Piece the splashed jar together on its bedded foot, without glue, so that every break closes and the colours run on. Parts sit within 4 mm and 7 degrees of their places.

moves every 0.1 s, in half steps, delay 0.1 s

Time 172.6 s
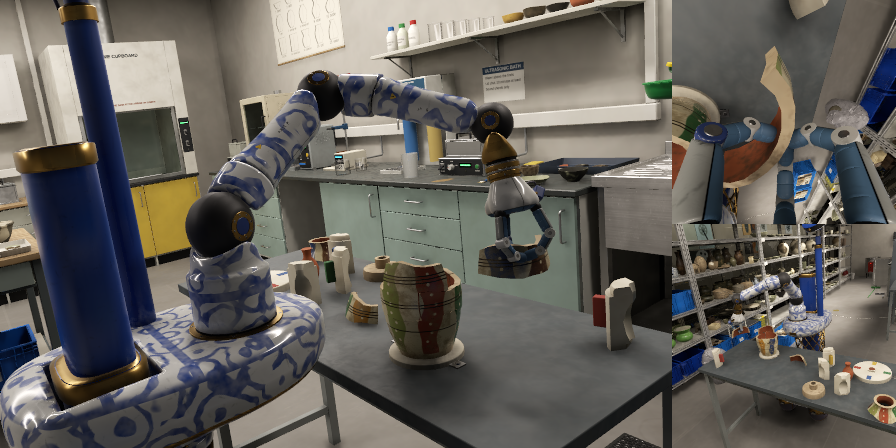C512 R573576485511596474523473407006t500483632i505506630m493506631e495494527

R452480537502410504500
R452482534502410504500e435426446
R451484535500410504500
R452484534500412504500
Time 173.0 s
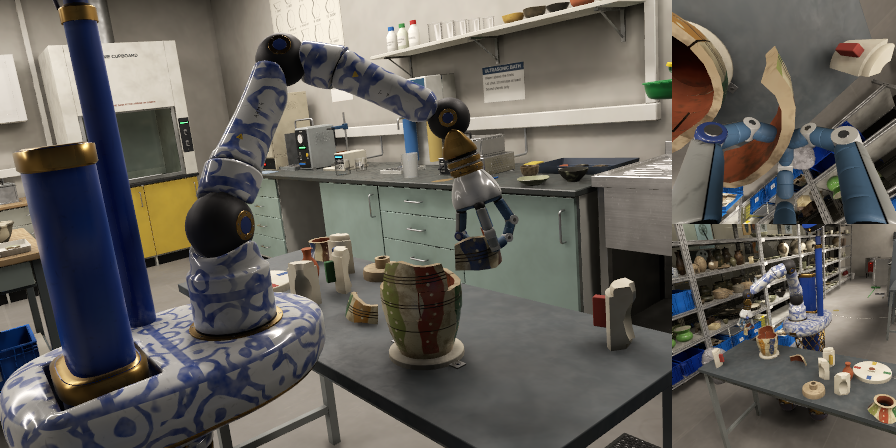C512 R563572493523597487577474441006t500483632i505506630m493506631e479476518

R454484533500412504500i492492491m508489491
R453484531500412504500
R454484533500412504500
R454484533500410504500
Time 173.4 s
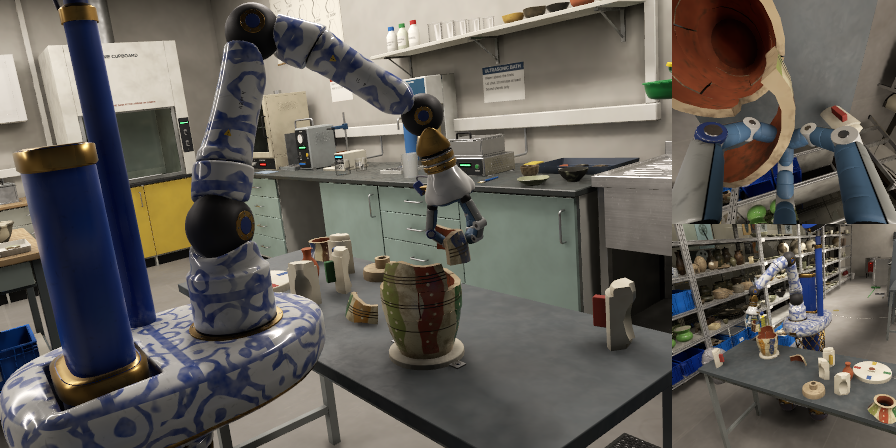C512 R552569501524597503597476501006t500483632i505506630m493506631e470465502

R454484533499410503500
R453486536497410504500
R453484536497412504500
R452484537497412504500m507488491
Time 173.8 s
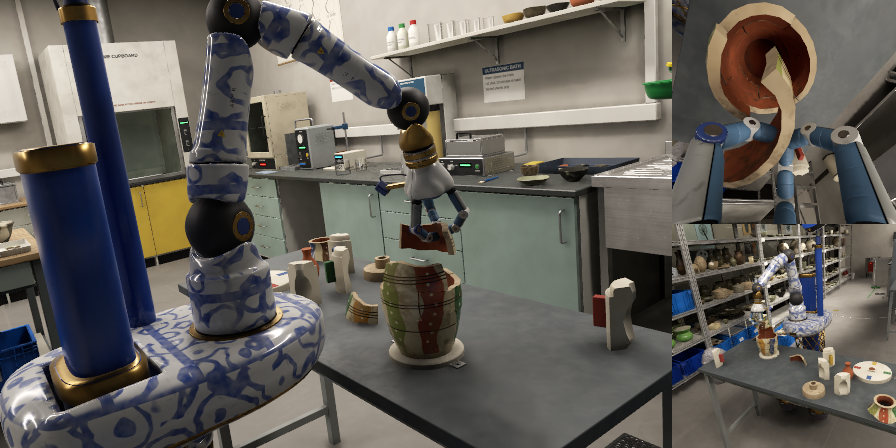C512 R542566509516598515575478562006t500483632i505506630m493506631e465461490

R450486538496412502500
R449488540496410502500
R448488543496410502500
R445488545498410501500
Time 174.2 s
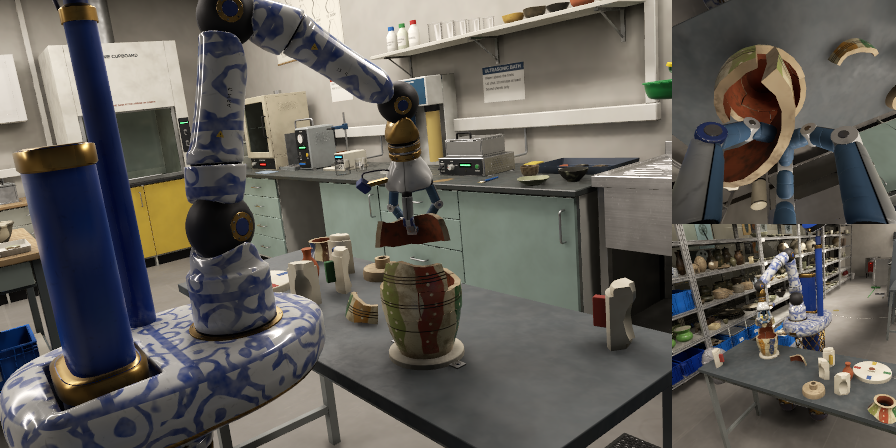C512 R531563517503598519521481596006t500483632i505506630m493506631e462460487

R439494548497410499500
R439504548497412499500
R453532539497416499500
R470560525497426499500e523512549
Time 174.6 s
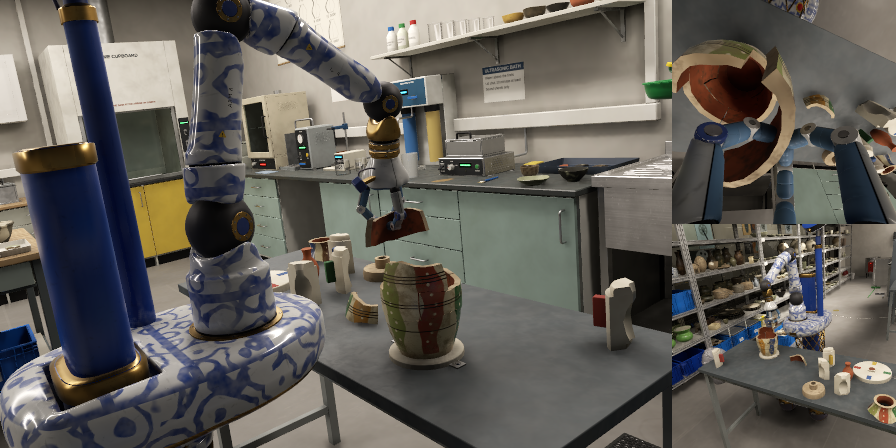C512 R518564527492598516457483589006t500483632i505506630m493506631e460459487

R489568508500456500500
R501558497500484500500
R503532492
R503510496500500500500m506488492
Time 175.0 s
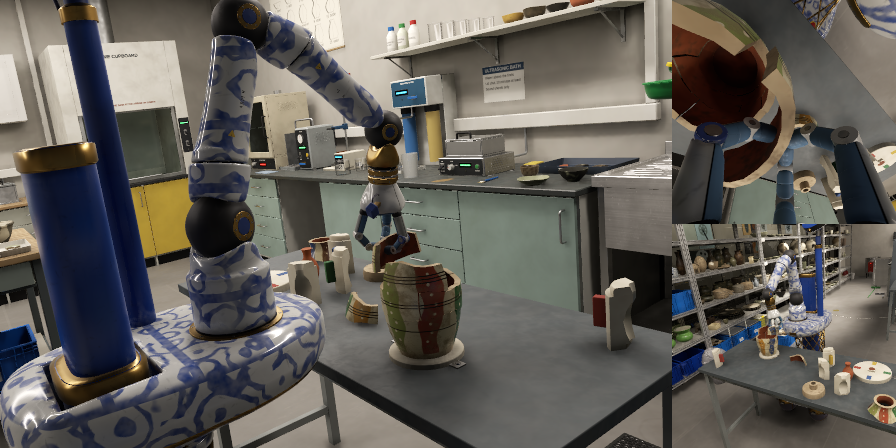C512 R516577529488599512434483574006t500483632i505506630m493506631e466462496

hold
hold
hold
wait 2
R501500497501500502500
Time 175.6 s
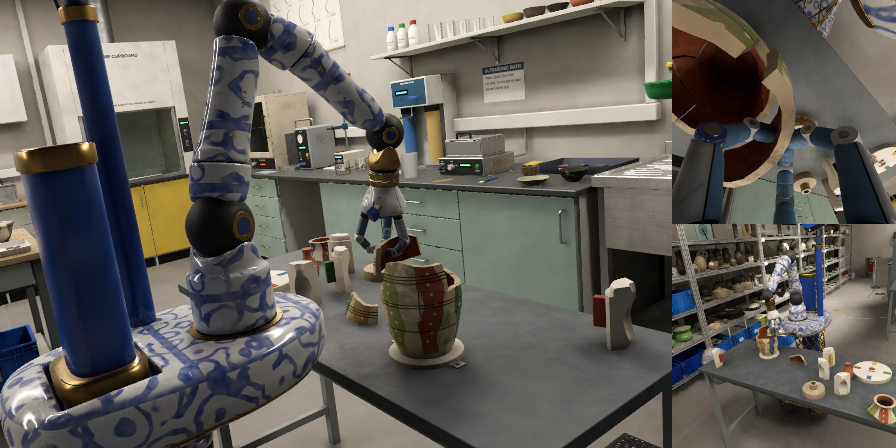C512 R516577528488599512435483574006t500483632i505506630m493506631e466462497

R503502496504500503500
R506504494507502505500
R508506494508502507500
R508506494506502506500
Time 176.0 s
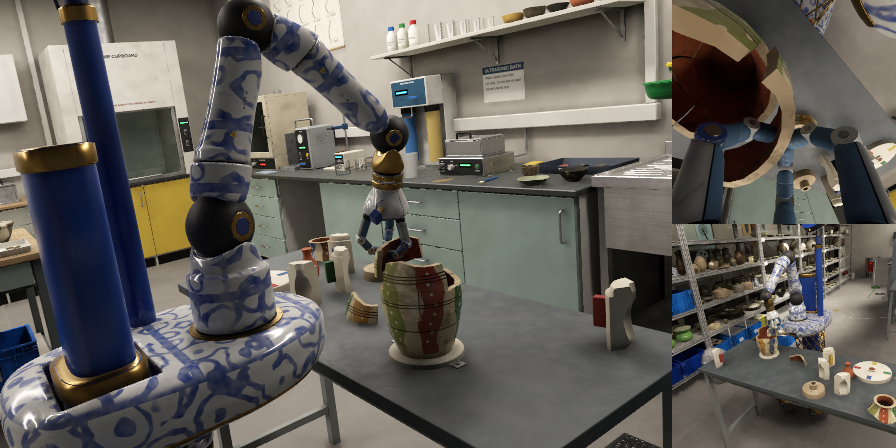C512 R517578528486598516436478573006t500483632i505506630m493506631e468463497

R505506493506502506500
R503506494506500506500m505487493
R505506493505500504500
R506506494
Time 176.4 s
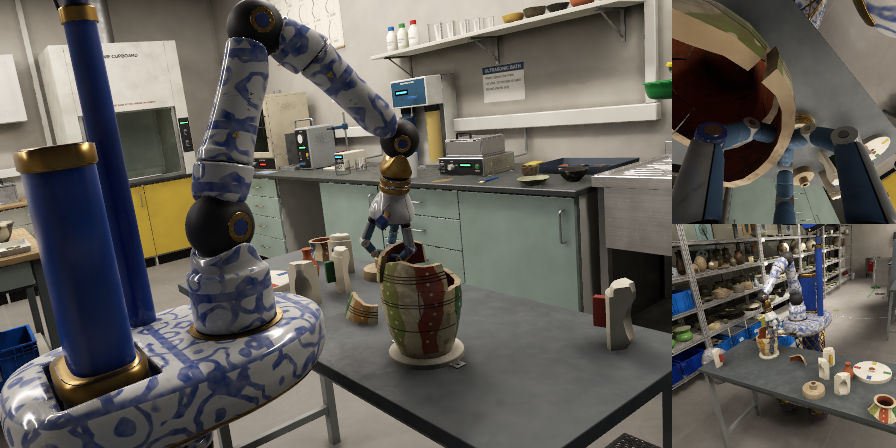C512 R518580527481596520437472573006t500483632i505506630m493506631e472464498

R504508495501500502500
R503508496
R503506496
R501506497
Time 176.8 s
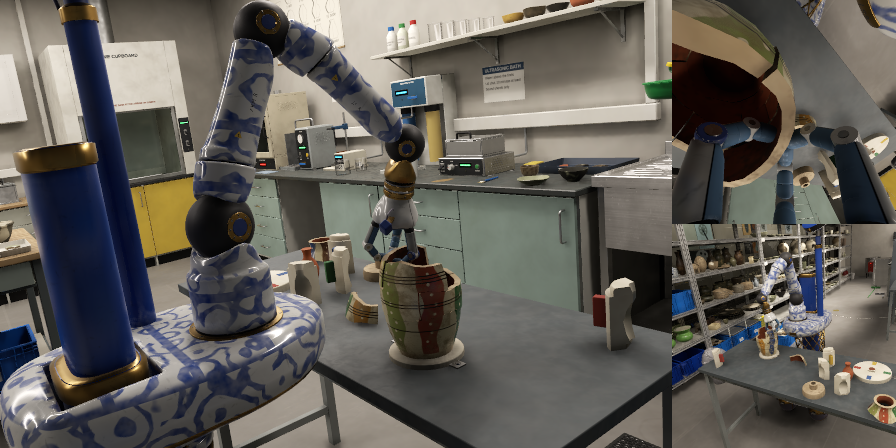C512 R519582526480596521438471573006t500483632i505506630m493506631e474465499

R500506500
R500504500
R500498500
hold
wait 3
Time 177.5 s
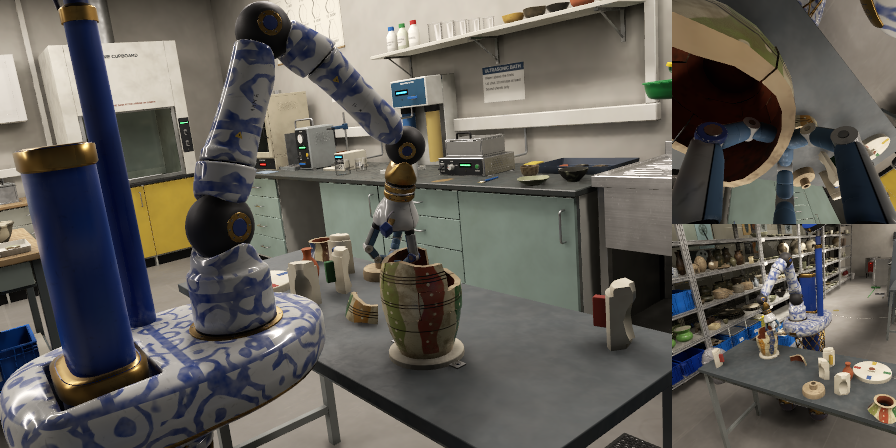C512 R519582526480596521438471573006t500483632i505506630m493506631e475465499

hold
Rt500511492i493493492m506490494
Rt500505497i497497497m503495498
Rt500499500i501500500m500499500
Ri501501500m499500500
R501496497t500498500i501501500m498501500
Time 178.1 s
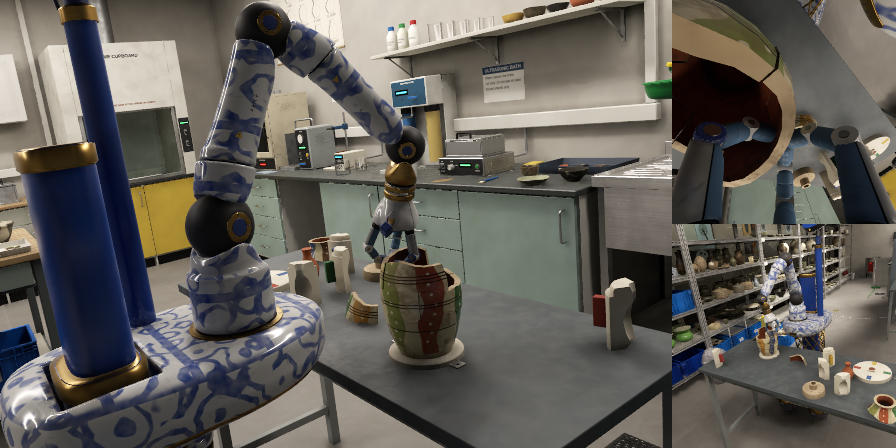C512 R519582526480596521438471573008t500482632i506506631m492506632e474465499

R503490496t500498500i502501500m498501500
R504478495t500496500i503502500m497502500
R505464493t500492500i513506500m489506500
R507446492500498500500t500488501i517508501m484508500
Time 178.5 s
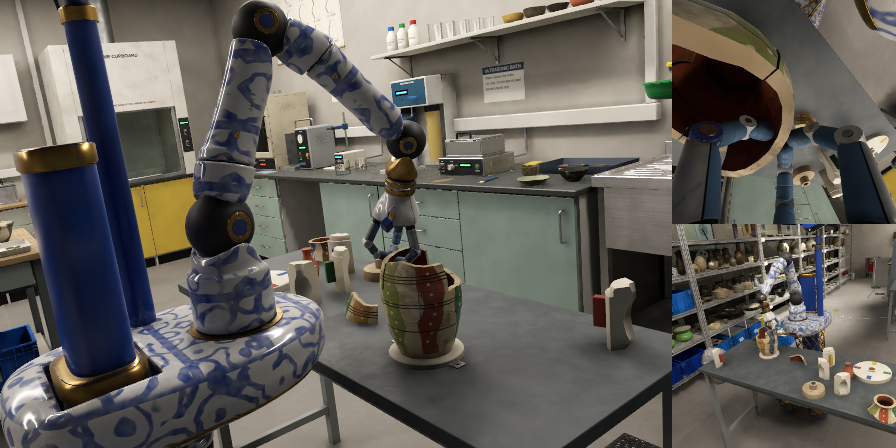C512 R519579525480596521438471573015t500478632i509508631m489508632e473465498

R504436498500494500500i515506502m487507501
R492444524503478501500t500496501m492504501
R482464555505460502500
R471502578506446503500t500501499i502501500
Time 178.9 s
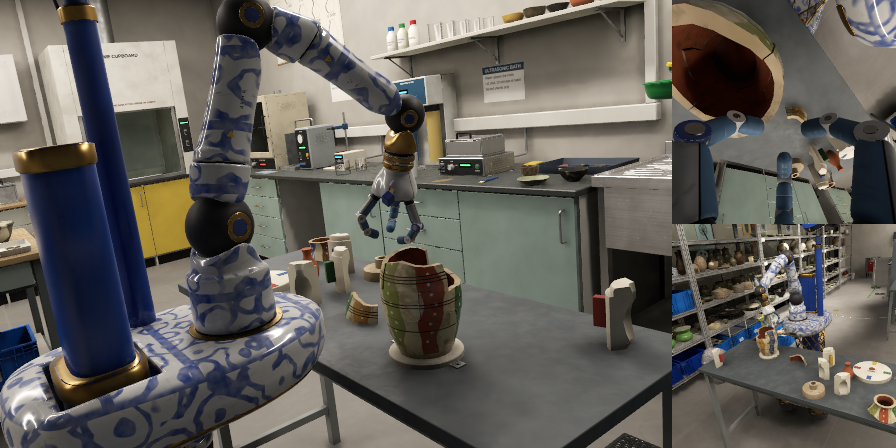C512 R519567528478595520430470565044t500468633i525515632m475515632e468462493

R466536590506438503500t500501499
R465552593506432503500
R464558594507430505500
R464562591507430505500e535548579
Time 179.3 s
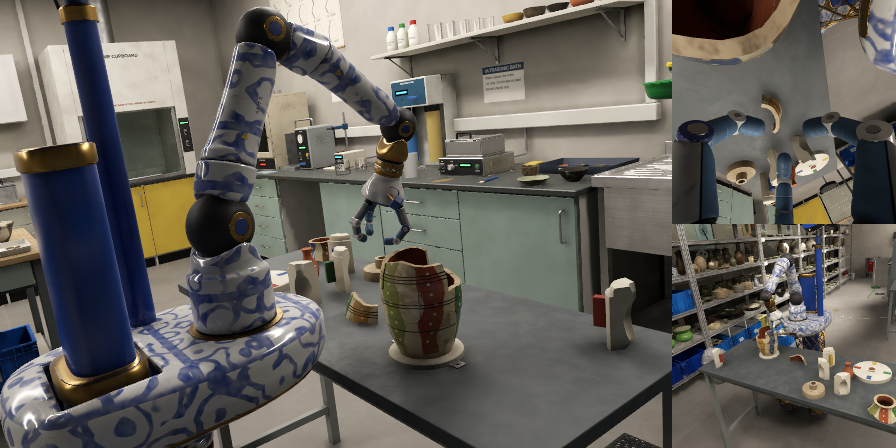C512 R511574546468594510409466524045t500469633i526515632m474515632e474467504

R465566588507432505500e531556581
R467572583506434506500e530564579
R471578574506440506500e528568574
R480584551505452504500e534566556
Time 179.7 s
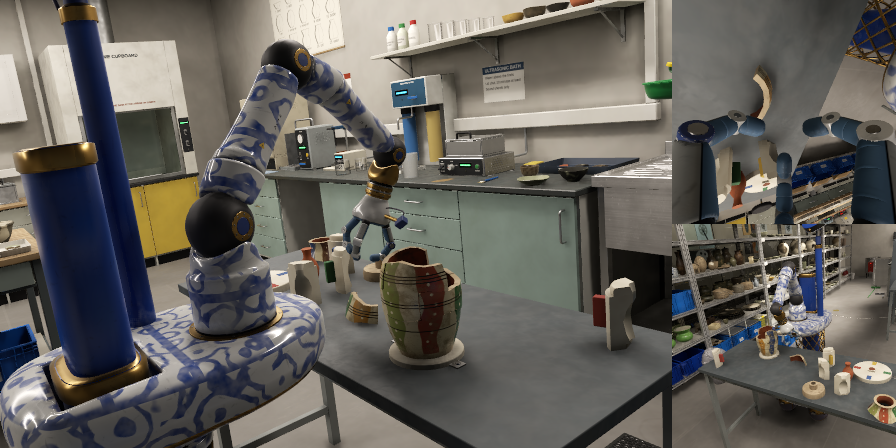C512 R504589564461592495411461476045t500469633i526515632m474515632e481479521

R489588526504464503500e546560532
R495576507503480501500e545546512
R494556501e533530503
R495530498e517514498
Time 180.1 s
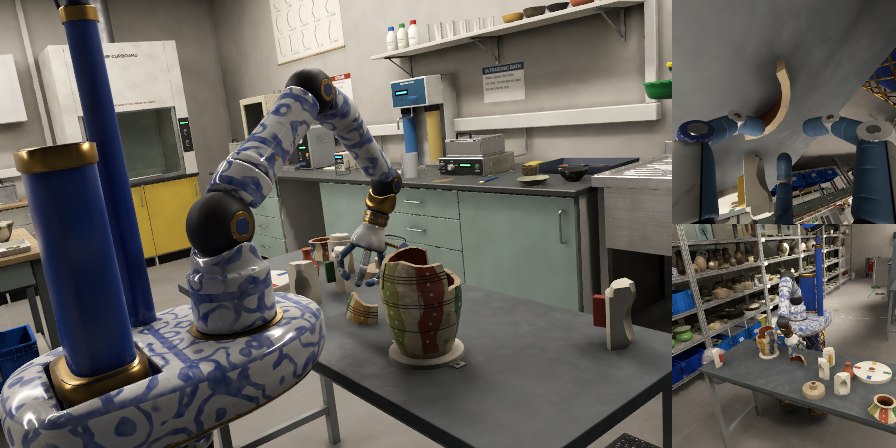C512 R501606569461591488420460456045t500469633i526515632m474515632e489492530

hold
hold
hold
hold
hold
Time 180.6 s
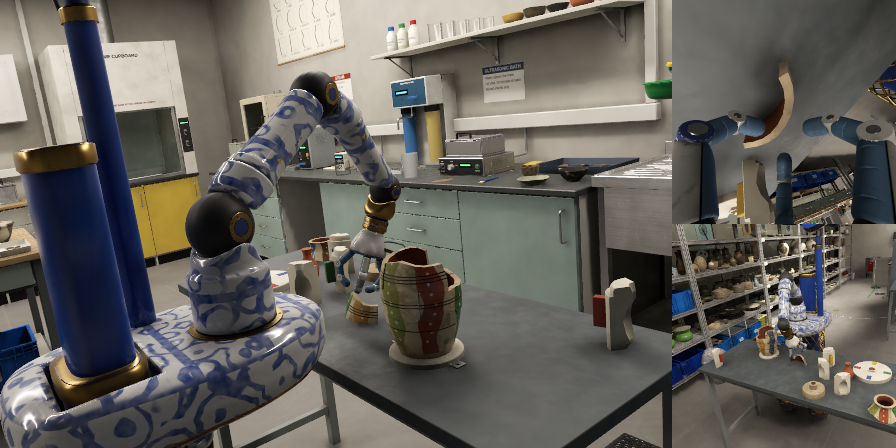C512 R501608569461591488419460457045t500469633i526515632m474515632e491494529

R500500500
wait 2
R494512497t500501500i498498500m502498500e510506497
R486528494501500502500t500507500i493496500m507496500e520512494
R483536493t500510500i490494500m510494500e524516494
R483536493t500512500i490494500m510494500e523518497
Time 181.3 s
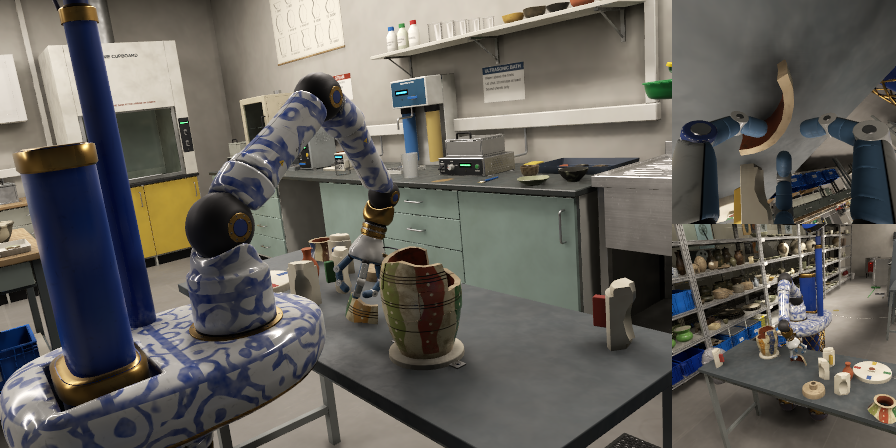C512 R499611568461591488419460456040t500471633i524514632m476514633e493495529

R486532496t500510500i490494500m510494500e516516501
R490524498t500508500i496497500m505497500
R496512500t500497500i495497500m505497500
R497504499t500500498i496498497m504497497
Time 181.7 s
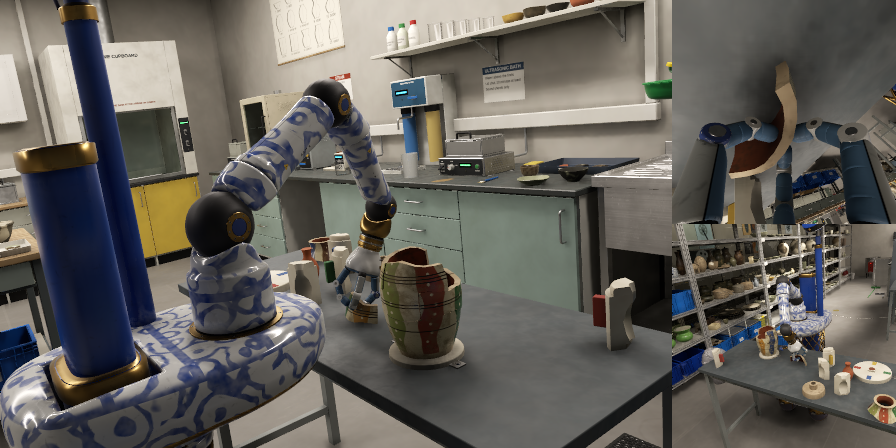C512 R496618568461591488420460456014t500484633i513508633m488507633e497498529

Rt500507494i488493490m512493490
Rt500515490i482490483m518490483
Rt500516489i484489485m517489484
Rt500518488i485488487m515488486
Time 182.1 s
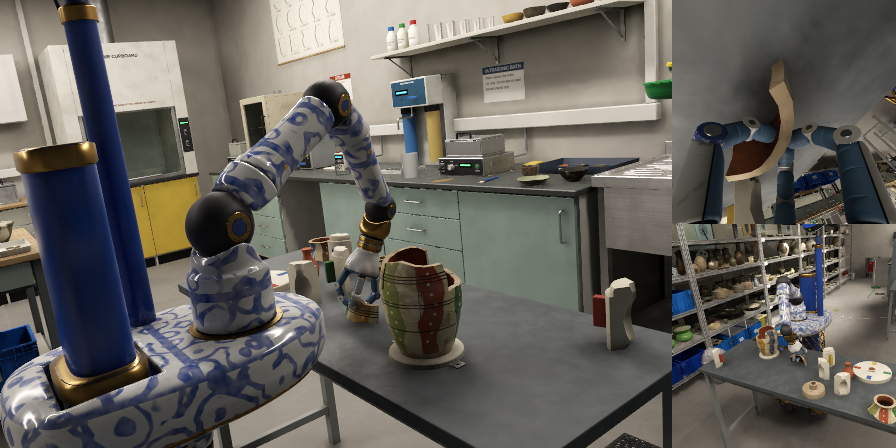C512 R496619568461591489420460456007t500483632i506506629m494506629e497499529

R500494500
R500474500t500516489i486488488m514488487
R500448500t500515489i488488488m512488487
R502420499500502500500t500514490i490489490m510489489
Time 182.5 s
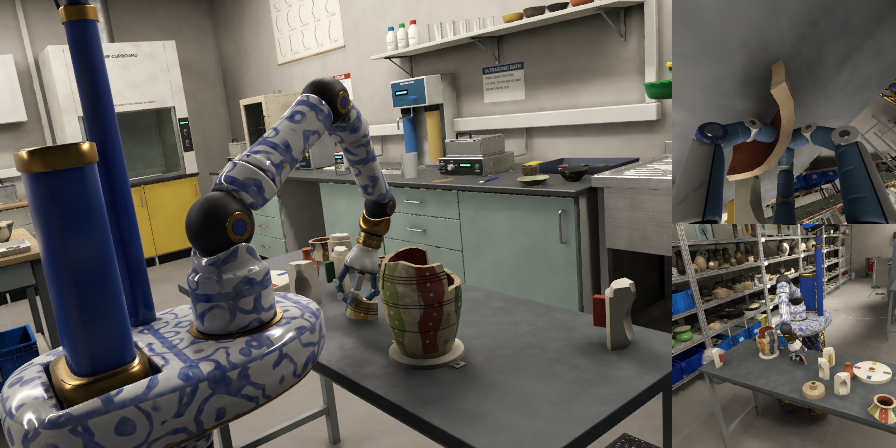C512 R496617568461591488420460456006t500484633i506506630m494506631e496497528

R502400499500508500500t500513491i492490492m508490491
R501386497499536498500t500512491i494491493m507491492
R501384493497566499500t500511492i495491494m506491493
R510390485497582499500i495491495m505491494e444424432
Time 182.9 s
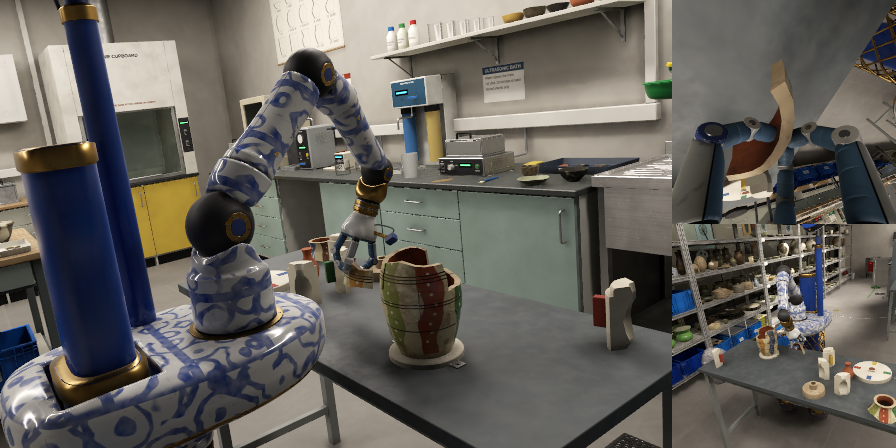C512 R496593567460592496412461472006t500483633i506506630m494506631e491484520

R520400478499586498500i496491495
R531416468499588498500t500511492m504491494
R540434456497586499500i493494493
R550448449496588502500
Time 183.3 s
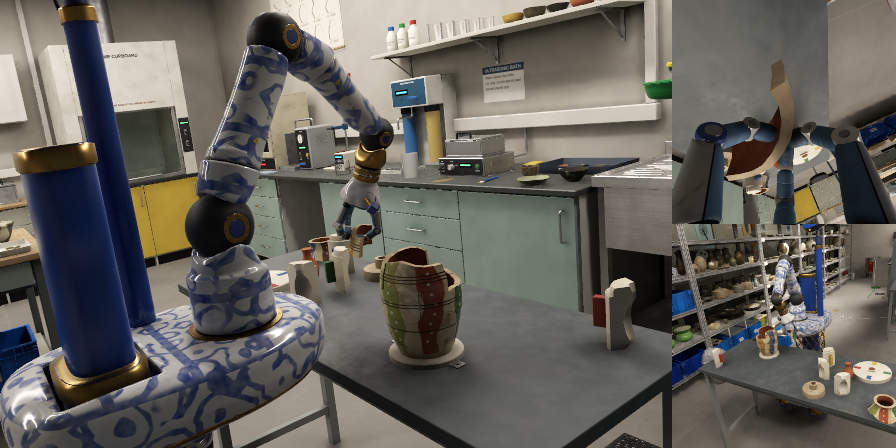C512 R502574562467592520413463531006t500483633i506506630m494505631e478469504

R552460445496588502500
R554470444496586500500
R555478446496586500500
R555484446496588500500
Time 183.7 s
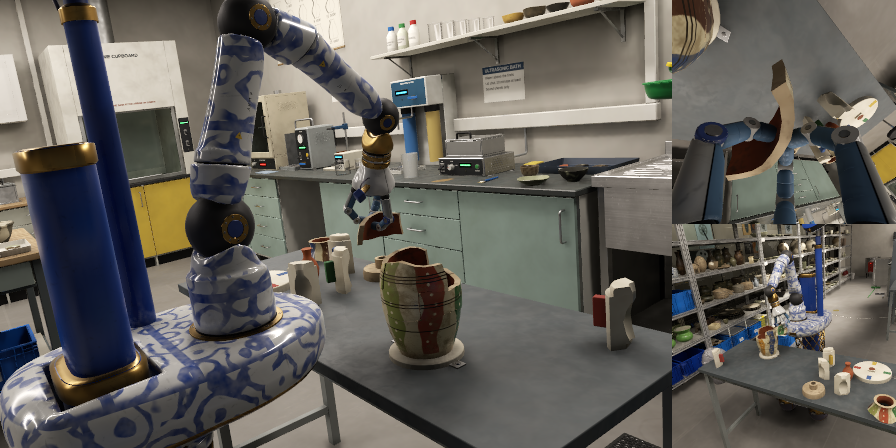C512 R513566551485593534451463579006t500483632i506506630m494505631e469462493

R552486445496588500500i492493493m504490495
R554486444496588502500
R555488446496586502500
R558488447496588502500
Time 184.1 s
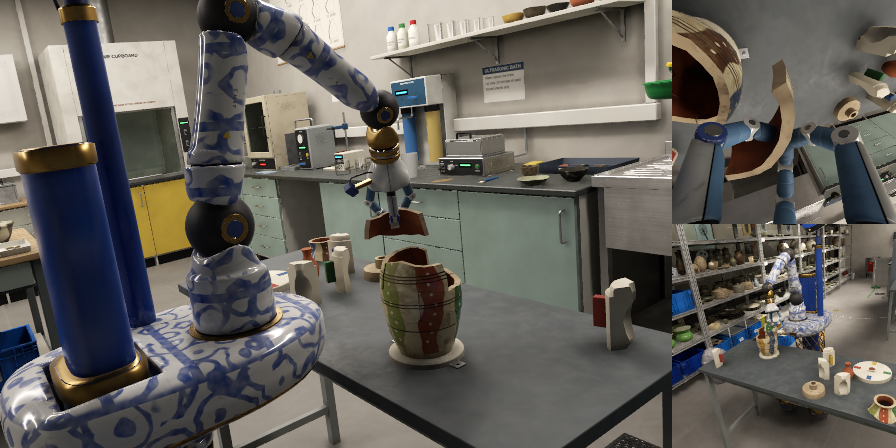C512 R526563540506594534510465593006t500483633i506506630m494505631e462460486

R558488447496588502500
R560490443499588503500m503489495
R566492440499588503500
R570496436499588503500
